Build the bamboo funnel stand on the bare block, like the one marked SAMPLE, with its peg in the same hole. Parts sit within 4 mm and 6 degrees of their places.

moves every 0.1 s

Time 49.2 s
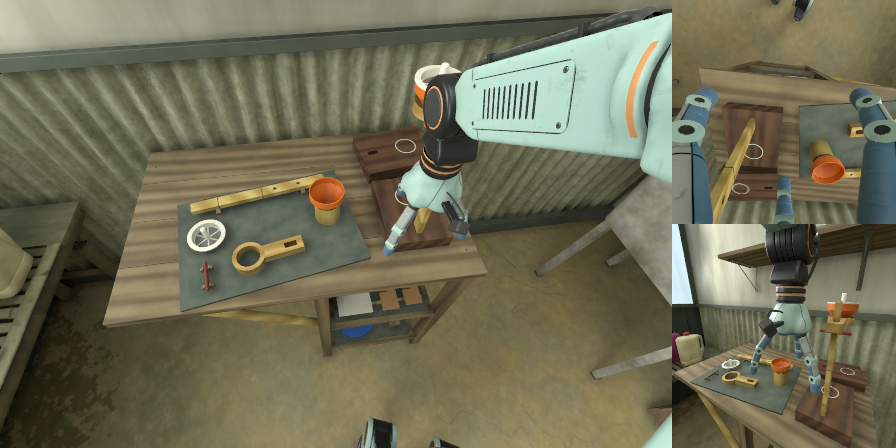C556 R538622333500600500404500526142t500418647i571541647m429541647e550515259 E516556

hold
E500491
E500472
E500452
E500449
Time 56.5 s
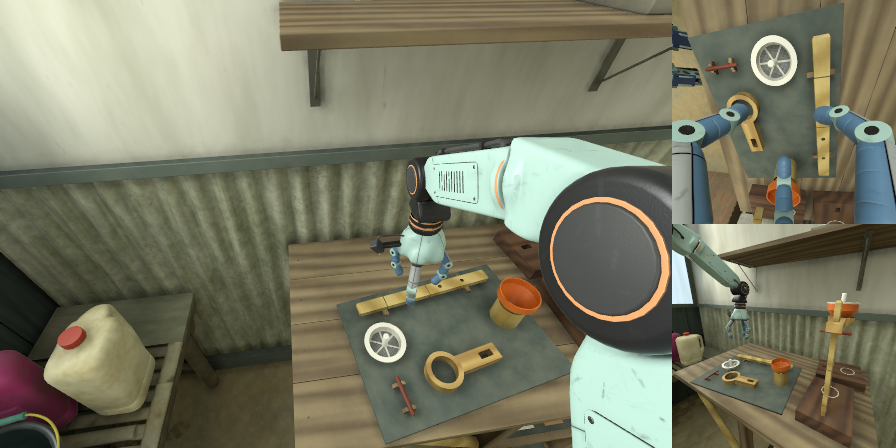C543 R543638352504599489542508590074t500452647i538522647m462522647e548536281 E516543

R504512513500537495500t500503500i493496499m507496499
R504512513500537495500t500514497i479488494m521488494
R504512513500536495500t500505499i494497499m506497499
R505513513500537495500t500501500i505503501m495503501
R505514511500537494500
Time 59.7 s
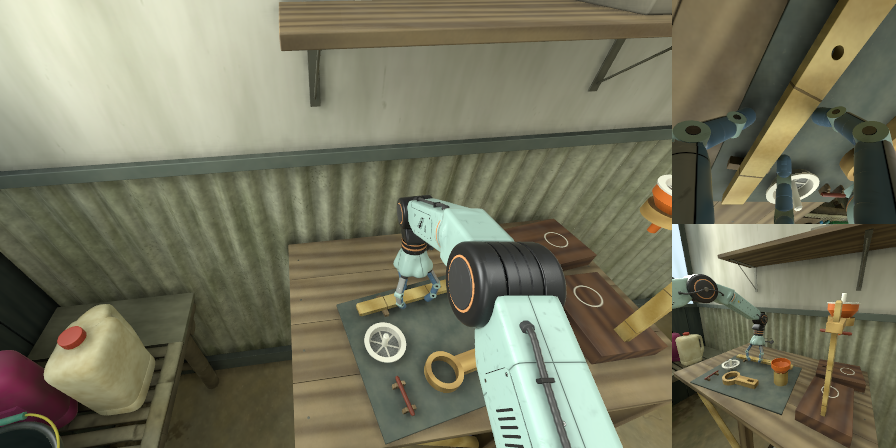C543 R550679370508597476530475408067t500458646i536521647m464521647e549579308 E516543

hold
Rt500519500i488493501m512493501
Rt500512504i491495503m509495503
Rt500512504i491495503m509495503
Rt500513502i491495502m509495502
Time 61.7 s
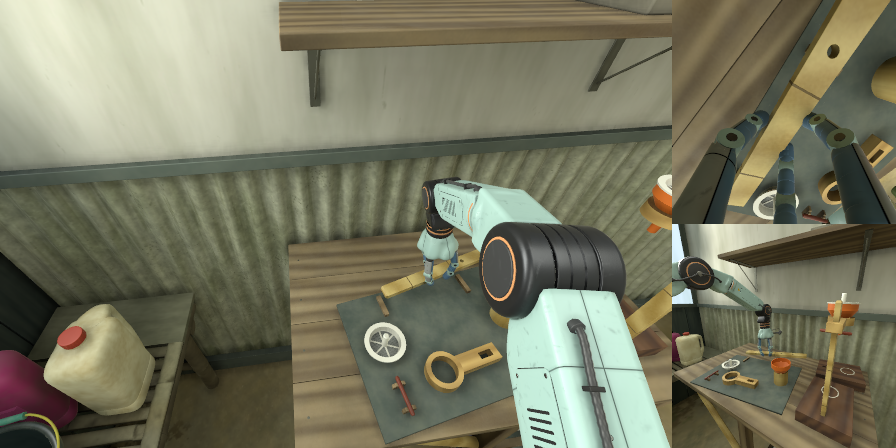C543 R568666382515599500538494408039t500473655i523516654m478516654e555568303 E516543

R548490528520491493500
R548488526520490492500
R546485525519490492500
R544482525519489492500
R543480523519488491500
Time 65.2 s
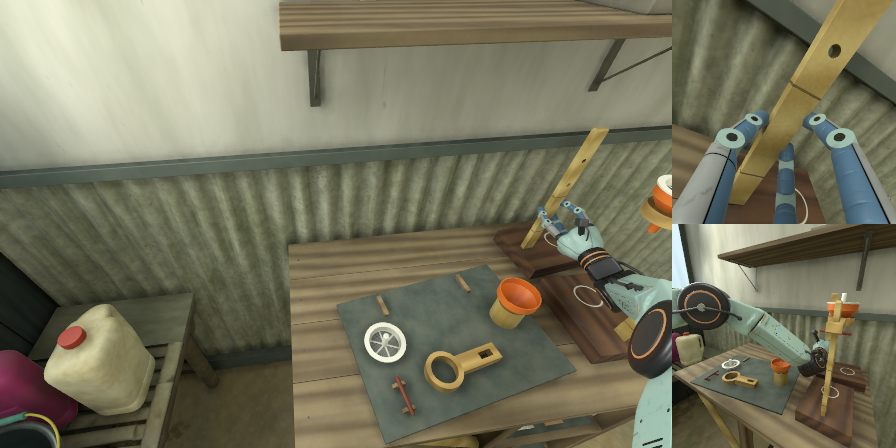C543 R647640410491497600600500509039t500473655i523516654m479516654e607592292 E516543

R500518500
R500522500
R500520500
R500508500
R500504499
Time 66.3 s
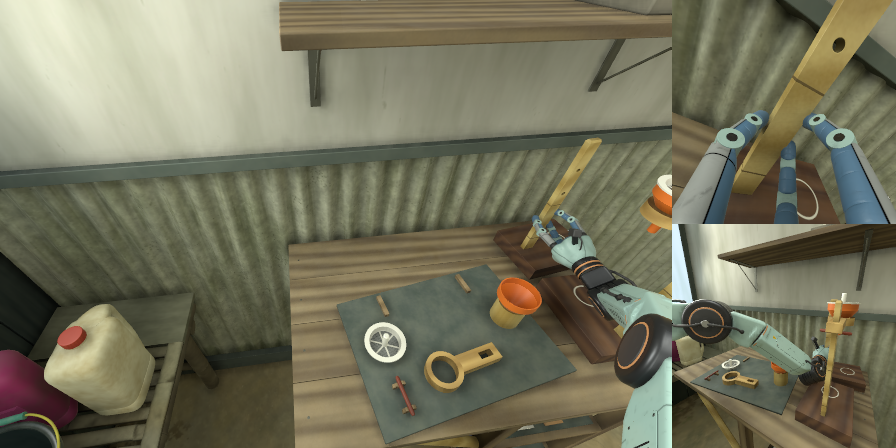C543 R647648410489497599599500511036t500473655i523516654m483516653e608601292 E516543

R500506500
R500505500
hold
R500502500499500500500
hold
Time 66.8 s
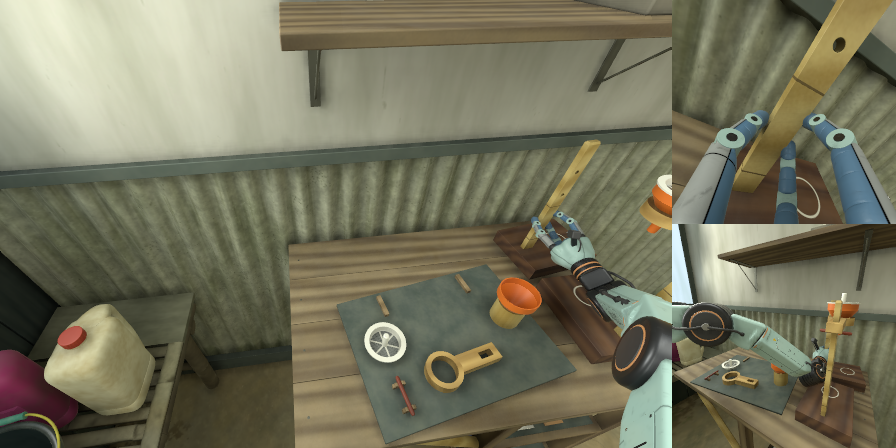C543 R647649410489497599599500511036t500473655i523516654m483516653e608602292 E516543

hold
R501503500t500516496i494492498m501492499
Rt500505499i498497500m500497500
Rt500499500i501500500m499501500
Rt500497499i503501499m497502499
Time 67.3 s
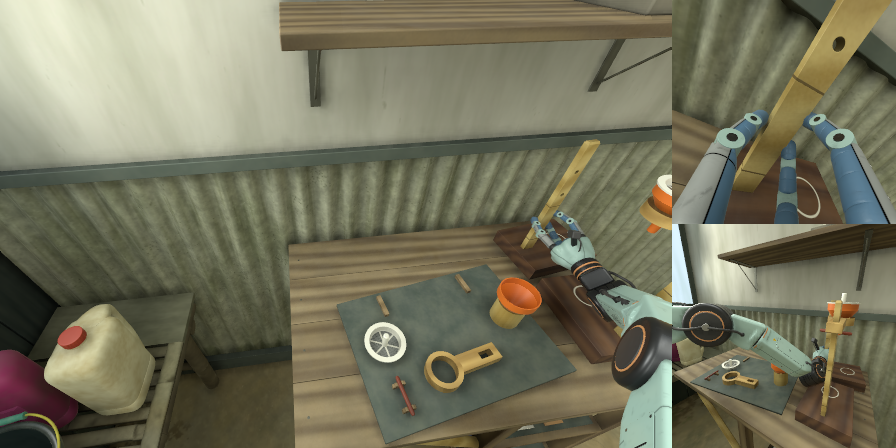C543 R647649410489497599599500511038t500472655i523516654m483517653e608603292 E516543

Rt500496498i504502498m495502499
R500500500t500493495i505501495m491501496
Rt500484495i512504492m482503494
Rt500462497i502499493m492499494
Rt500459496i510504497m487504497
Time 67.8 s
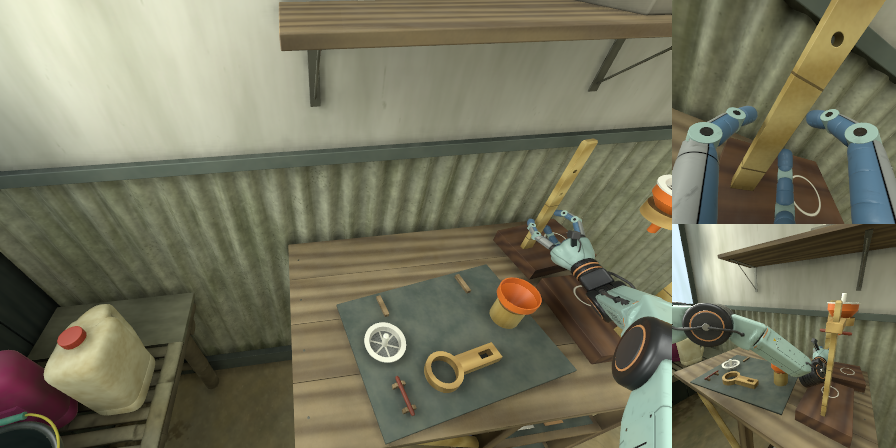C543 R647650410489498599599501511063t500452651i531518647m470518647e608603292 E516543

Rt500486496
Rt500505496
Rt500515498
Rt500515499
Rt500514499
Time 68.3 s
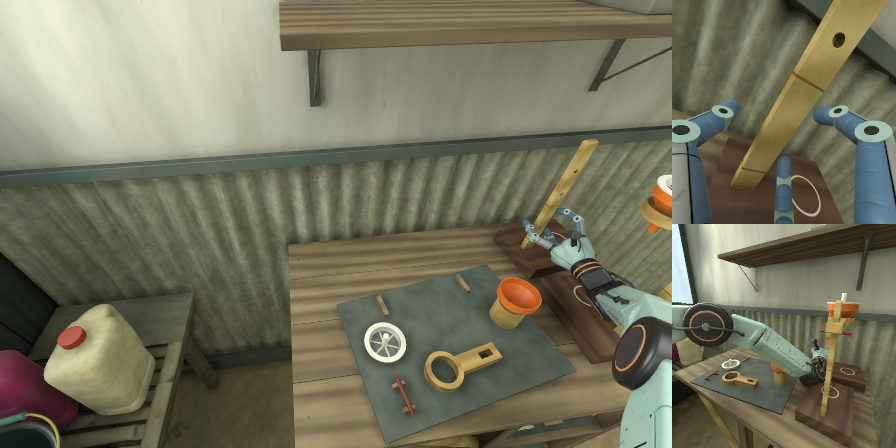C543 R647650410489498599599500511079t500444647i538521647m463521646e608602292 E516543

Rt500509500i499500500m501500500
Rt500512499i483490496m517490496
Rt500503500i501501500m499500500
Rt500502500
Rm491505502
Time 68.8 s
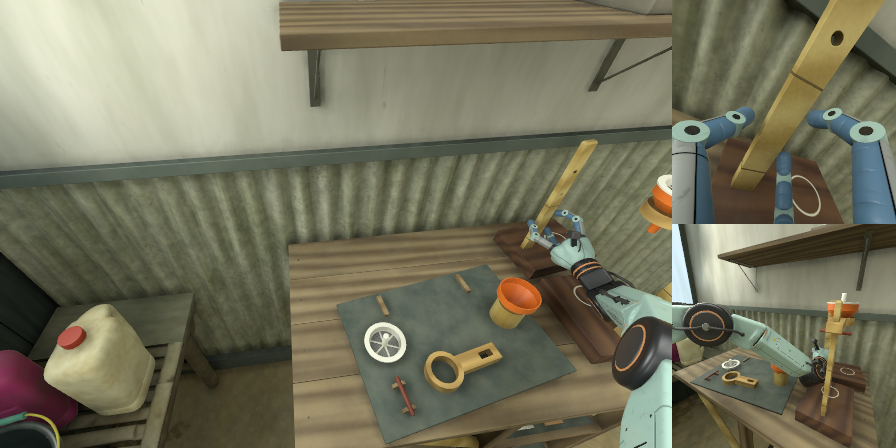C543 R647650410489498599599500511065t500457646i534520646m466519646e608602292 E516543

hold
Ri501501500
hold
hold
hold
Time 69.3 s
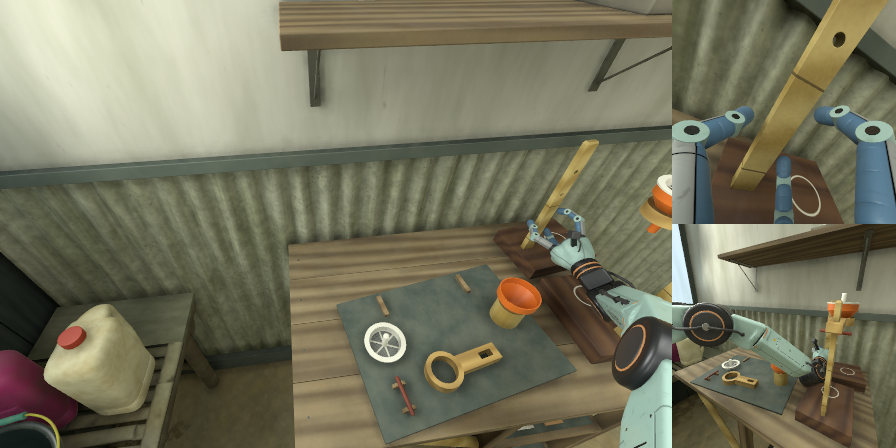C543 R647650410489498599599500511071t500456647i538522646m462521647e608602292 E516543

hold
hold
hold
hold
hold
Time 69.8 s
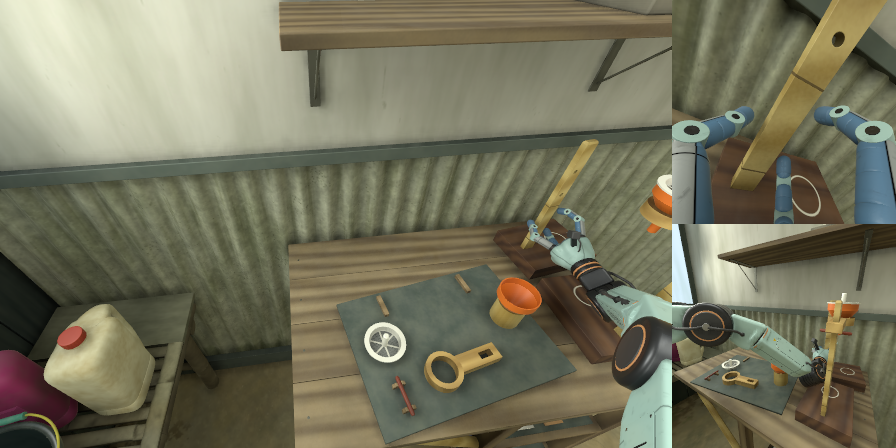C543 R647650410489498599599500511071t500456647i538522646m462521647e608602292 E516543

hold
hold
hold
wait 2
R500499495501503500500t500504500i497498500m504498500
R500498489501507500500t500512500i490494500m511494500
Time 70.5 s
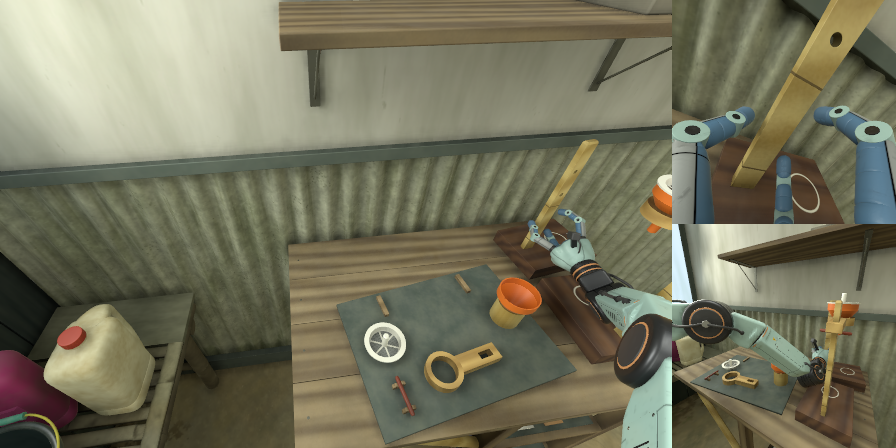C543 R647649409493497600600500508068t500458647i537522647m464521647e608601292 E516543

R500498483500507500500t500512500i490494500
R498500479499505499500t500512500i490494500m511494500
R487499481496504496500t500512500i490494500m511494500
R472497487493503493500t500512500i490494500m511494500
R455495498489500489500t500505500i490494500m505497500
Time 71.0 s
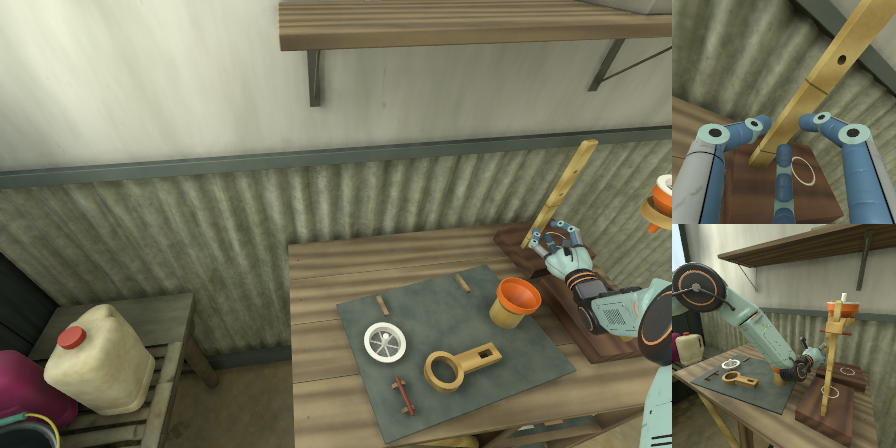C543 R639649400501505600600493499031t500478647i522513647m480512647e604583292 E516543

R445494507487497486500t500505500i495497500m505497500
R441493508486495485500t500501500m502499500
R440494504485494484500t500509497i492495496m511493495
R440495499484493483500t500501500i499499500m502499499
R441495494483493481500t500508497i489494495m511494495
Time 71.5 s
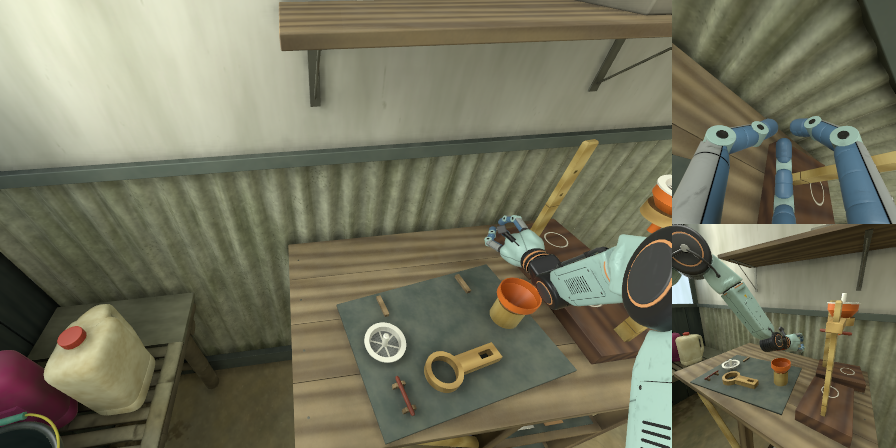C543 R606646401497532595592464515016t500483646i514508645m487507645e586561293 E516543

R443496488482492479500t500498502i502501502m496502502
R449499483482492479500t500498501
R457501480481492480500
R465503480481493480500m497502501
R476506482480494482500
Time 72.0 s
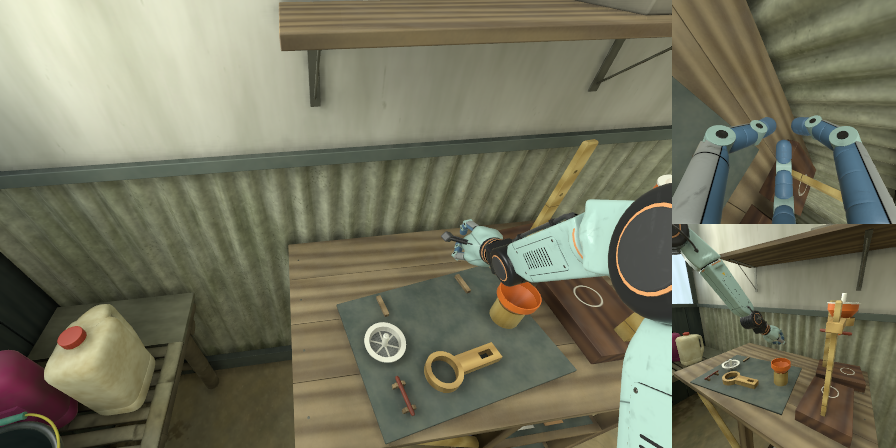C543 R583648391504562578569441543020t500482647i516509647m484509646e569544287 E516543

R484511484478495484500
R484517483478494488500
R479522481477492492500
R477522478478490494500
R473522475478488496500
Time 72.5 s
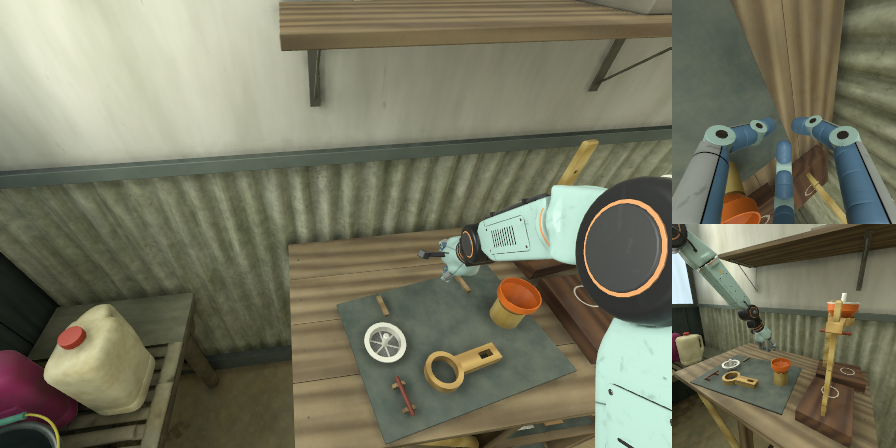C543 R572658379508587548549454574021t500482647i516509647m484509647e561542287 E516543

R471521471478487498500
R471520469479487498500
R472517468479486499500
R473515466479485499500
R476512465480486499500
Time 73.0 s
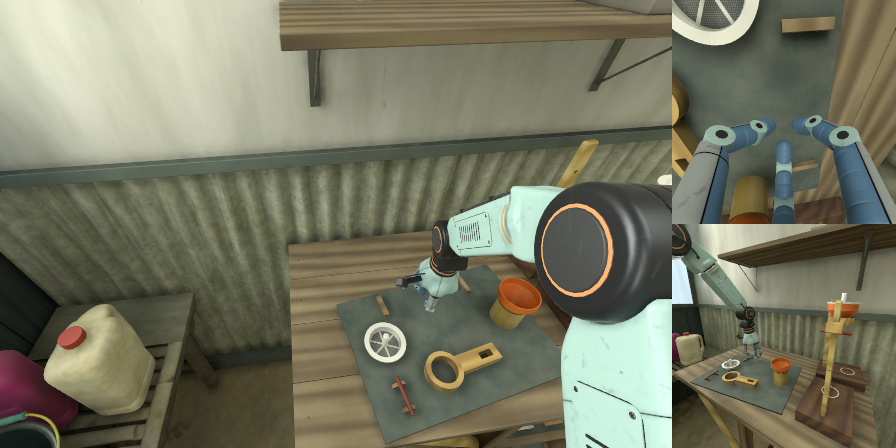C543 R557668360503599513524487596021t500482647i516509647m484509647e555545290 E516543

R477509463479485499500
R478506462479485500500
R480504461479485500500
R483502462479486499500
R485499462479486499500
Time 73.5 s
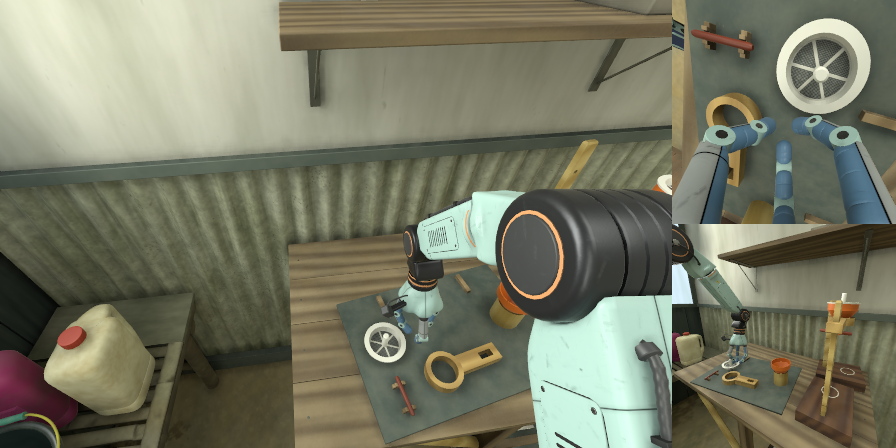C543 R546670338507597475497525597021t500482647i516509647m484509647e549548292 E516543

R487496463479486500500
R489494465480486500500
R491493471483488499500
R493492476485491499500
R495493481488493499500
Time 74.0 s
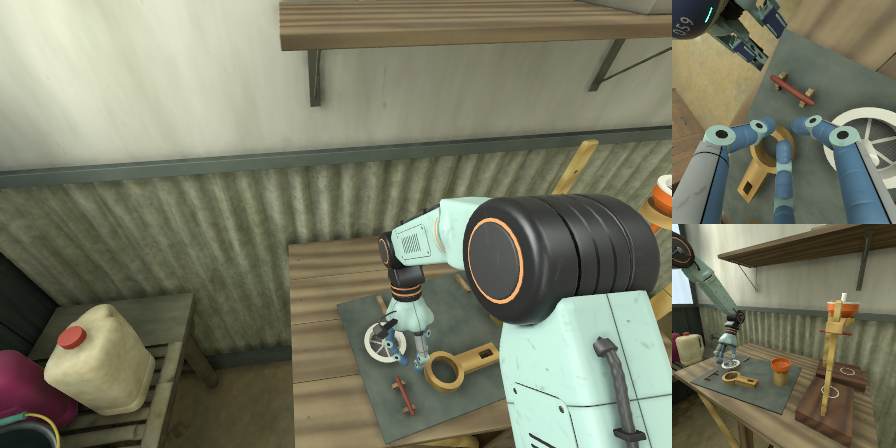C543 R541666321516584448477554581021t500482647i516509647m484509647e543550294 E516543

R498495487491495500500
R499497493
hold
hold
hold
R495506496
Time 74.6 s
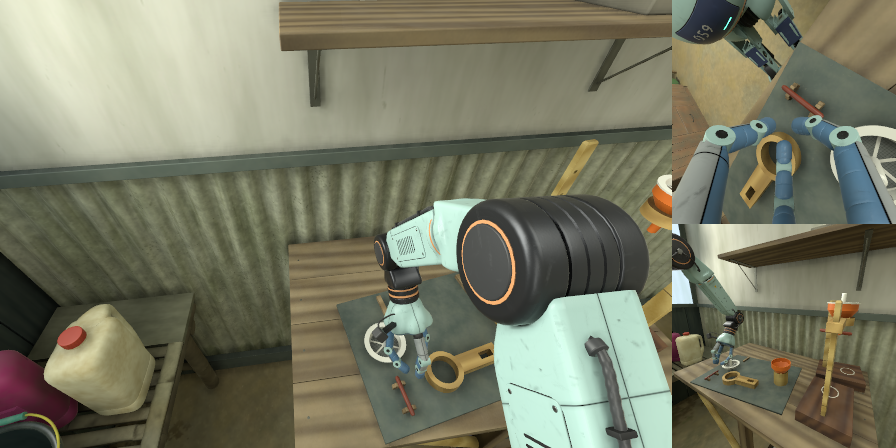C543 R541665318518581444475559577021t500482647i516509647m484509647e542551294 E516543

R489511492
R488516490499499499500
R490521489
R495523490500500500500
R499522492
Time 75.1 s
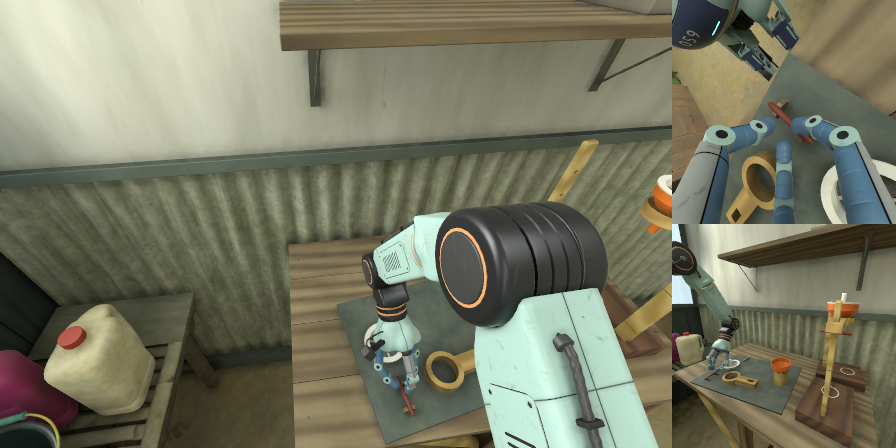C543 R536674313519580444475560576021t500482647i516509647m484509647e538555296 E516543

R501517494
R501510496
R501504499
hold
R500500500
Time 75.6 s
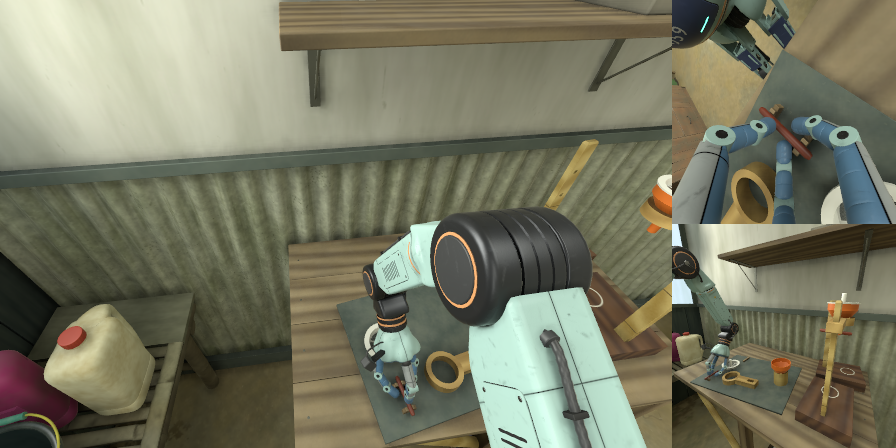C543 R536679311519581444475559576021t500482647i516509647m484509647e538558298 E516543

hold
Rt500501500i498499500m502499500
Ri497498499
Rm502498500
Ri497498499m503498499
Ri497498499m503498499
Ri497498499m503498499
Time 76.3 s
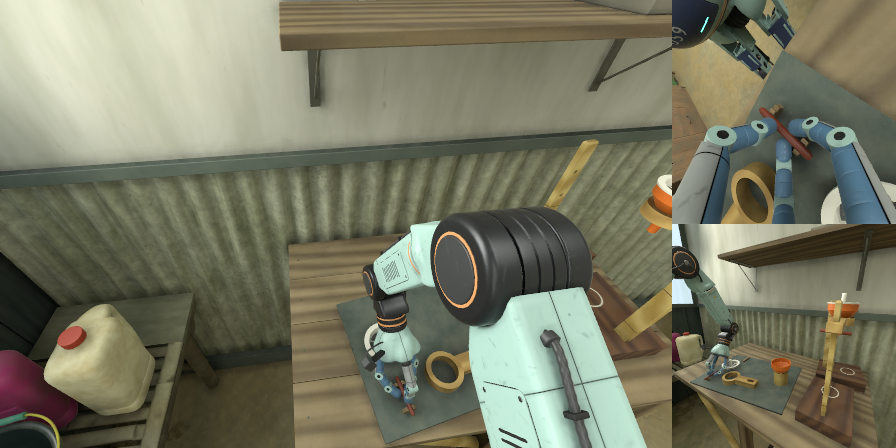C543 R536679311519581444475559576015t500482647i512507646m487507646e538558298 E516543

Ri497498499m503498499
Ri497499499m503499499
Ri496499499m503499499
Rm504499499
hold
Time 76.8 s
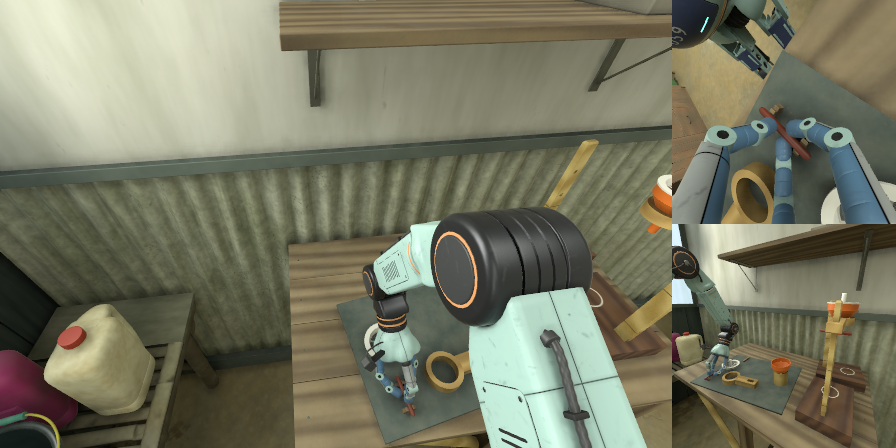C543 R536679311519581444475559576012t500482647i511505646m489506646e538558298 E516543

hold
R501490500
R502479501500499500500
R507474505500493500500
R512475509500487499500
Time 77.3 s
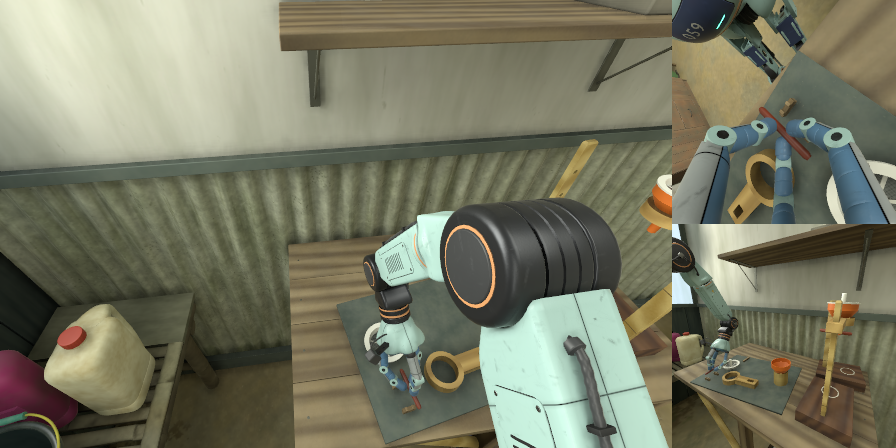C543 R538671313523581446469559575012t500482647i511505646m489506646e539553295 E516543

R515477512500484498500
R517479513500482498500
R517481514500482498500
R516480516500482497500
R516479516499481496500
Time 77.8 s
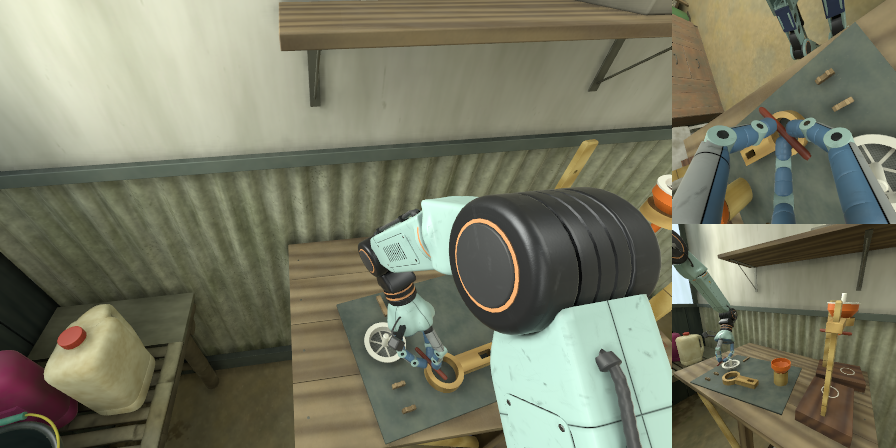C543 R548659321542579457449561561012t500482647i511505646m489506646e538547290 E516543

R516479517499481496500
R515478517499482496500
R514477518499483495500
R512478516499485495500
R510481513499487495500
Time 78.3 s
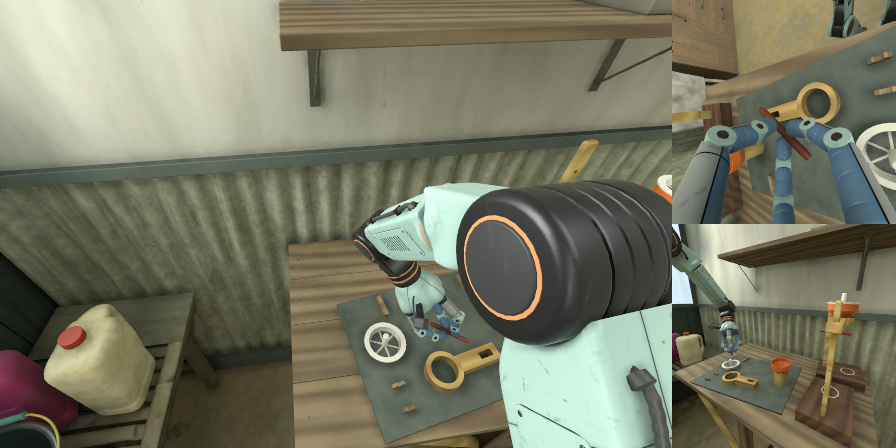C543 R556647330560575471437566541012t500482647i511505646m489506646e538543287 E516543

R508485511499490496500
R505489508499493497500
R503494504
hold
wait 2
B501499500
